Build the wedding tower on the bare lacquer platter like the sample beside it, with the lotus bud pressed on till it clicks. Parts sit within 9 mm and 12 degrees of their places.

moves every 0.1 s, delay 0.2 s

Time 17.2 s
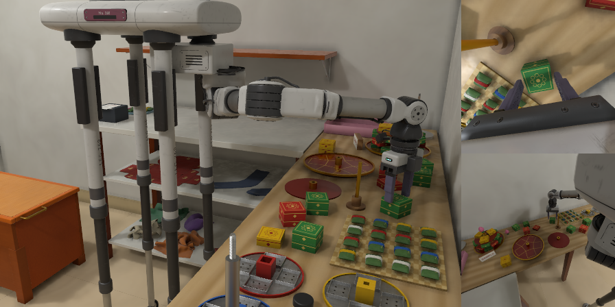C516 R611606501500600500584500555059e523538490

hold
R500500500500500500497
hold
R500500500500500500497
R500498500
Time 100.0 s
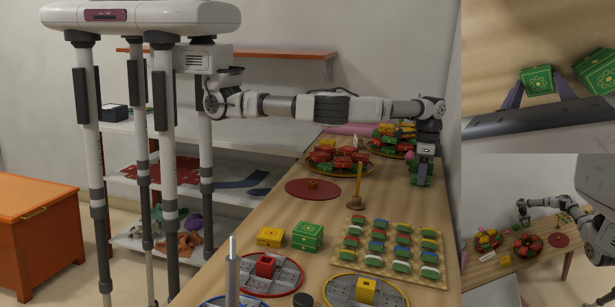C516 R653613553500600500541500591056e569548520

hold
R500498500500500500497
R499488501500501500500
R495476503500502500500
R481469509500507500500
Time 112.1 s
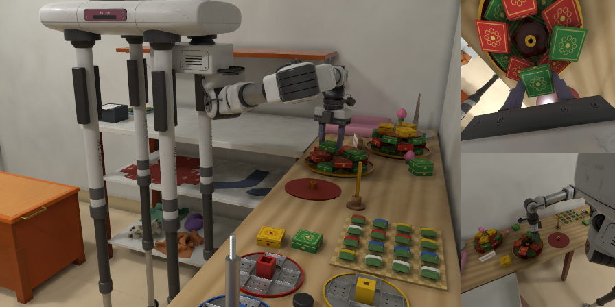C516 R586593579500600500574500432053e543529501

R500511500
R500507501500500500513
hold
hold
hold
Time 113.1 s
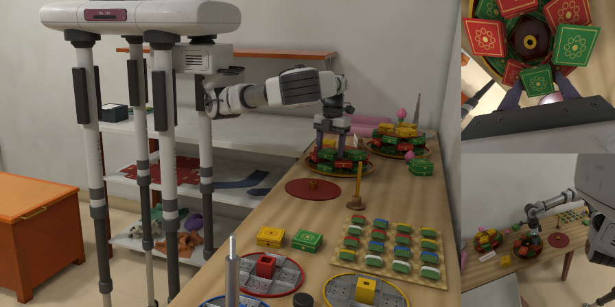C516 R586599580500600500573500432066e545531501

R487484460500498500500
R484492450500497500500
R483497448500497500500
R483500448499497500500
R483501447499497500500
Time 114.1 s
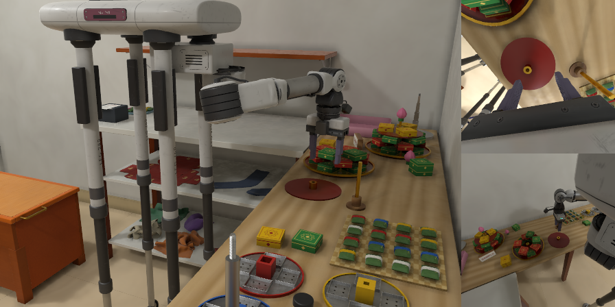C516 R570590534500600501579500439066e497538486

R483504447500497500500
R483505447499497500500
R483505448499497500500
R483506449500497501500
R483507448500497501500
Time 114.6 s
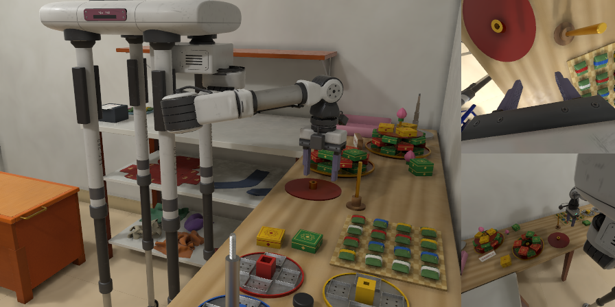C516 R561592506501600501582500443066e474544488

R484508448499497500500
R484508448499497500500
R483509449499497500500
R484509451499497500500e494510502
R486508458500498500500e497508501
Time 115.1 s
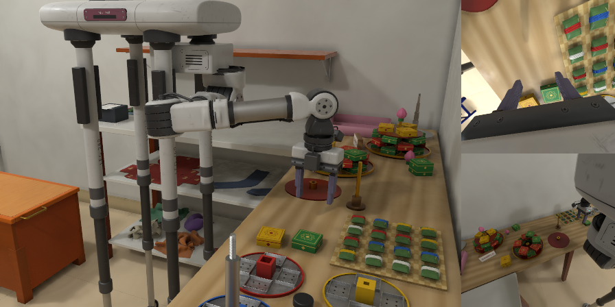C516 R551596478500600501585500448066e464548492

R489508466500499500500
R493510478499499500500
R497513488499499500500
R499515495
R500514498
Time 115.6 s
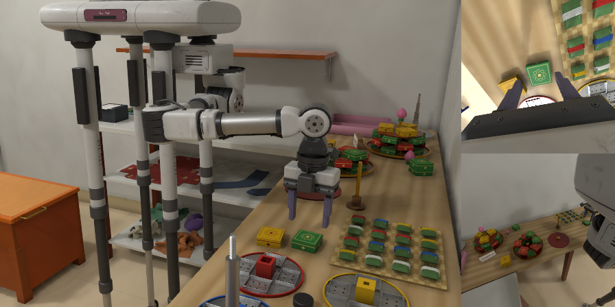C516 R545602460500600501587500451066e462552492

R500511500
R500506500
R500502500
hold
hold
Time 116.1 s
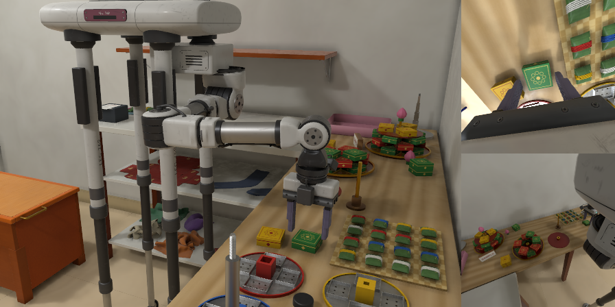C516 R544607459500600501587500451066e461555493

R500505500500500500497
R501510500
R501512500
R500511500
R500508500500500500497
R500504500
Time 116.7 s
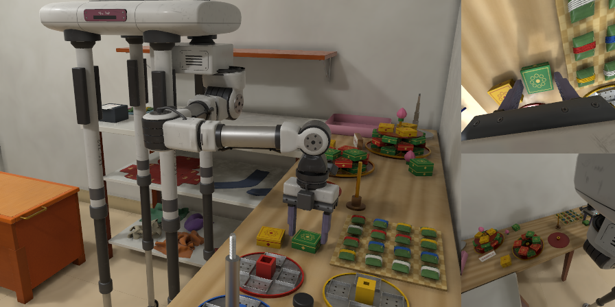C516 R545610459500600501587500451063e461556493

R500501500500500500497
hold
R500500500500500500497
hold
R500498501500500500497
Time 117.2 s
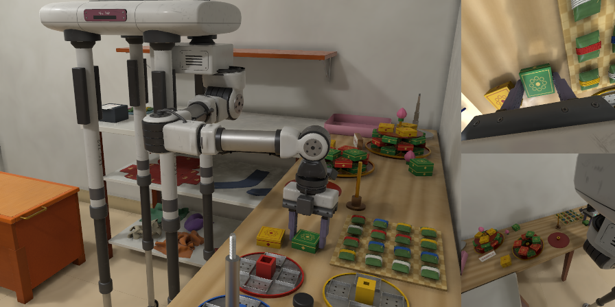C516 R545613459500600501587500451055e461557493

R500488502
R501478506
R506476522
R510480539
R512483547499499500500
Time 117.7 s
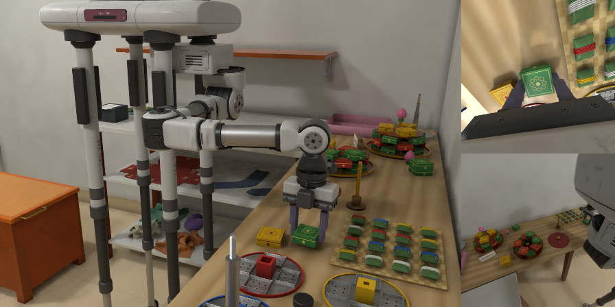C516 R545608461500600500587500451053e461555493

R512486550e503495499
R512487551500499500500e509496497
R513488551
R513488551501499500500
R512490551
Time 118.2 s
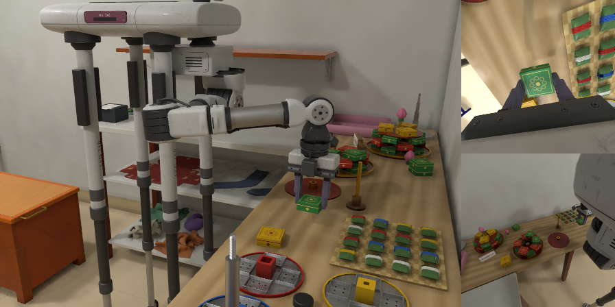C516 R552598487500600499588500452053e464550492

R513489551501499500500
R513489551
R513491551500499500500
R513491551500499500500
R513492552501499500500
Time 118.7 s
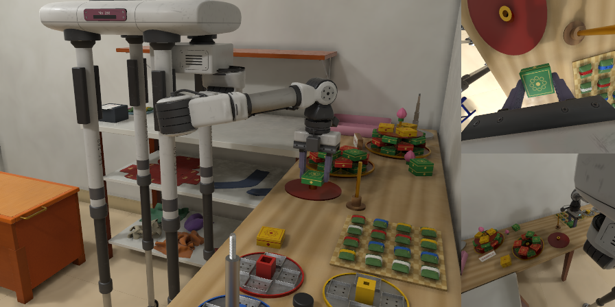C516 R558593512500600500588500453053e473546489

R513493552501499500500
R513493551
R513494552500499500500
R513494552
R513495552501498499500
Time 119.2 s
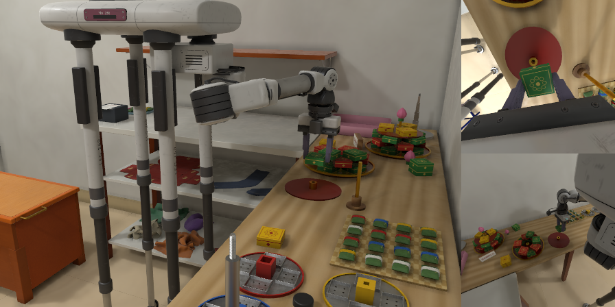C516 R567589542499600499589500454053e500536487

R512495552
R512496552
R513497552500499500500
R513497552
R513497551501499500500
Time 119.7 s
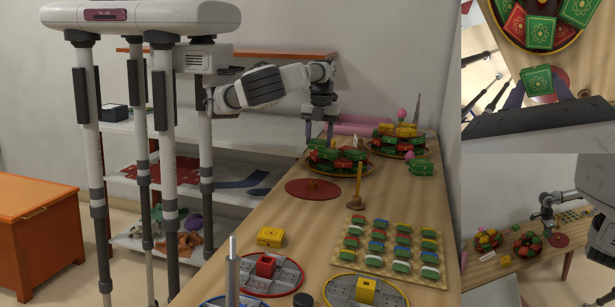C516 R573586567500600499590500456053e524528492

R512498549501499500500
R510499542
R508500533e532506524
R505504521e525520514
R503510512e516518507
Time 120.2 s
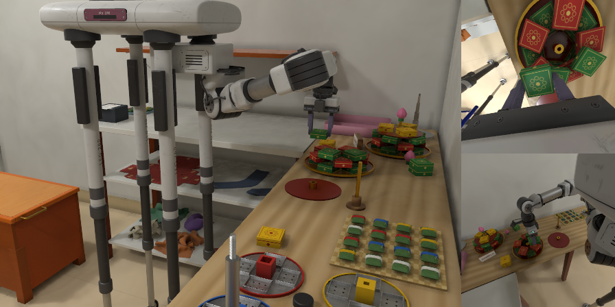C516 R580585594499600499591500458053e551522509

R502513505e508510503
R500513501500499500500
R499510500
R500506500
hold
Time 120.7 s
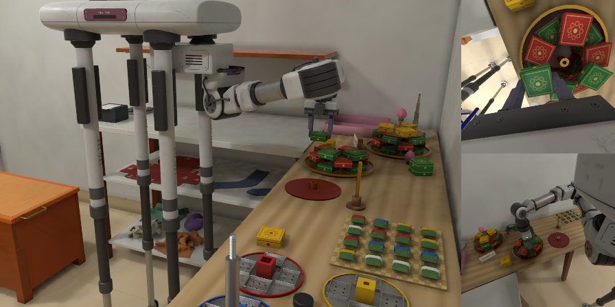C516 R582590600499600499591500458053e559528513

hold
hold
hold
R501506499
R501511499
R500514500
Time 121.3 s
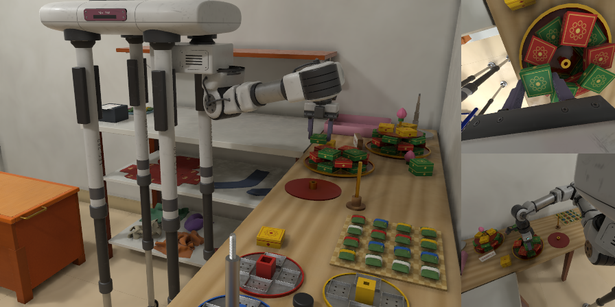C516 R582592600499600500591500458053e559529513

R500515500
R500512500
R500507500500500500513
hold
hold
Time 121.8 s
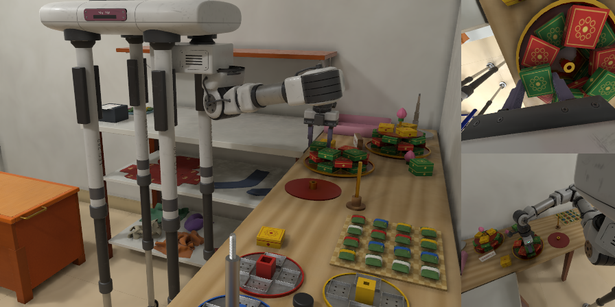C516 R582599600499600500591500458053e560532513

hold
hold
hold
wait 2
R502488499500501499500
R506477498501503499500
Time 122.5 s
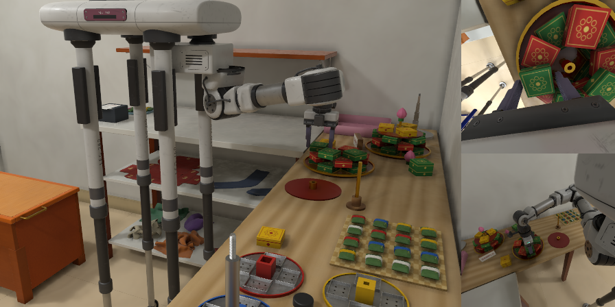C516 R582599600499600500591500458066e560532513

R519477495503508498500
R533485493505513497500
R542491490506516497500
R544494490506516496500
R543495490506517495500
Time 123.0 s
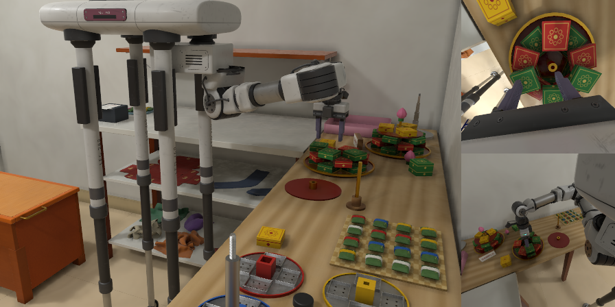C516 R592590597503600505584500446066e557530511

R543496489505517495500
R544498488505517495500
R544499489505517494500
R544500489504517493500
R544501489504516493500
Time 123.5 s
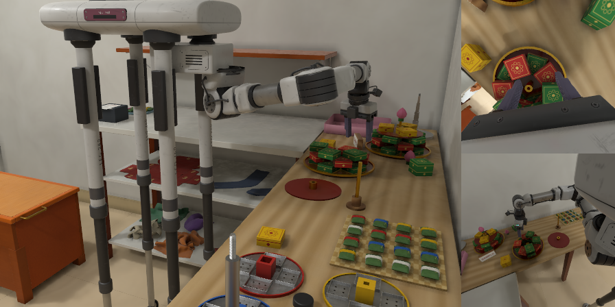C516 R616588591514598512563500422066e556532510

R544502489504516493500
R544503488503517493500
R543504488503517493500
R543505488503517493500
R543506488502517493500
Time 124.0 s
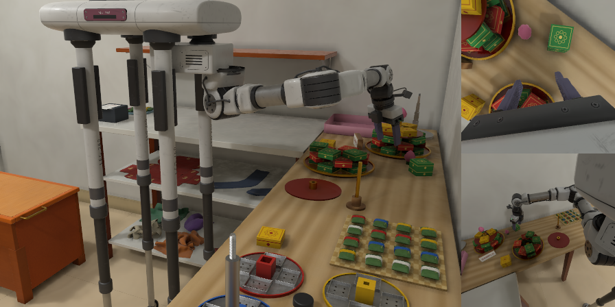C516 R639589584530595511536500407066e559534512

R542507488501516493500
R535507490501513493500
R528506492500510494500
R518509495500507496500
R510512498500504498500
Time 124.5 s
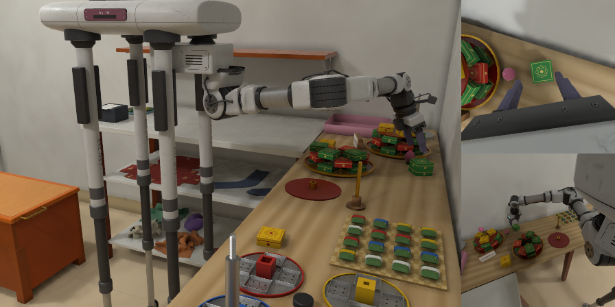C516 R660593577543590504508500400066e565537518

R504515499500502499500
R501514499
R500510500
R500506500
R500503501
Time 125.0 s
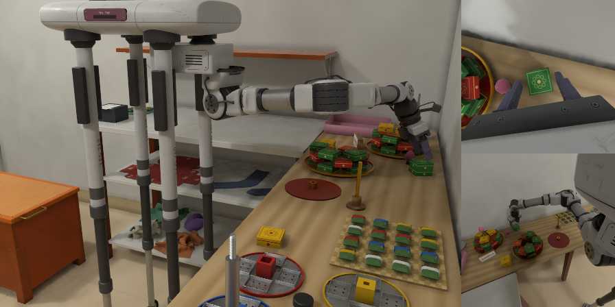C516 R664599576545589501503500400066e568540520

hold
hold
hold
R499506500500500500497
R498511500500499500496
R499514500
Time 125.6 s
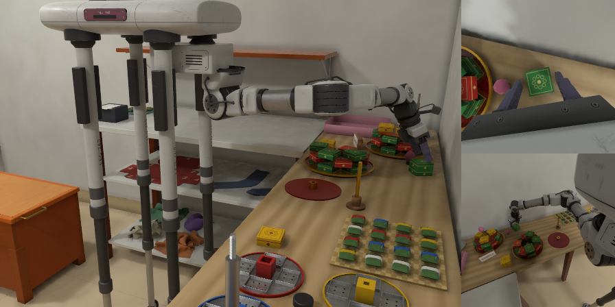C516 R664600576545589501503500400066e568541520

R499513500
R500509501
R500505500500500500497
R500502500
R500501500500500500497
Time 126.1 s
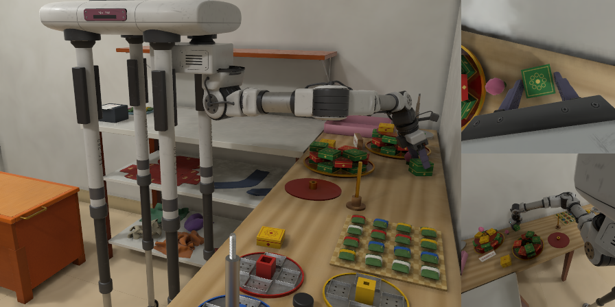C516 R664607576545589502504500400059e568544519

hold
R500500500500500500497
hold
R500500500500500500497
hold
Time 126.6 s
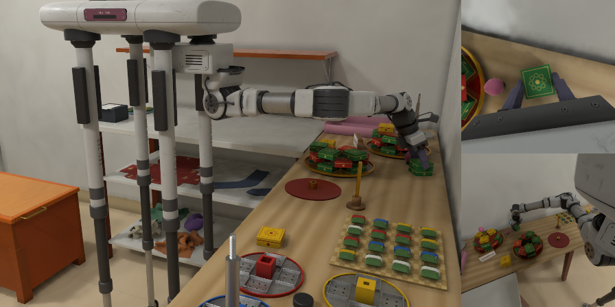C516 R664607576545589502504500400054e568544519

R500499500
R500496500
R498485501
R492476503
R478472509500498500500
R464473513500496500500
